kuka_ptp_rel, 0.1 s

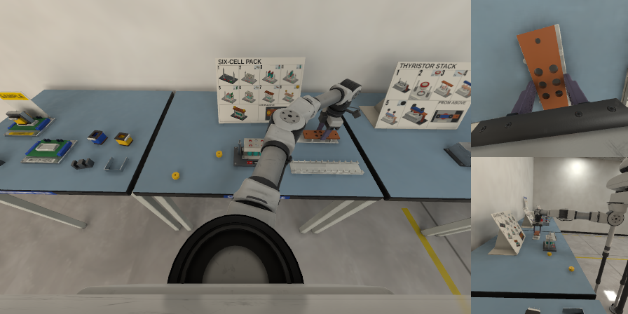R joints 16 89 94 40 88 87 35, 805 -414 853, 1 1 -100, -100 2 -1, 52. Torso joints 625. Base. Head 0 53. Camera 244 0 1408, 60 0 -80, 0 -100 0

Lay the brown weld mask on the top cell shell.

PTP_REL {A1 -1.26, A2 0.55, A3 -0.15, A4 1.97, A5 -0.16, A6 0.42, A7 -0.69}
GRIP(41.5)
